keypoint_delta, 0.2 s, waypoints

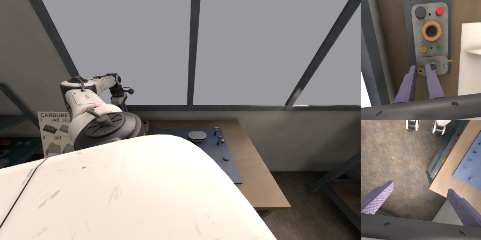R 347 167 46, 0 100 0, -34 0 94, 128. L -362 488 647, 0 100 0, 6 0 -100, 21. Base. Head 70 38. Camera 589, 0 61 79, 100 0 0

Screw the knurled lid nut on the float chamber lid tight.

L500500501498500520501500478 B500500500 E500500
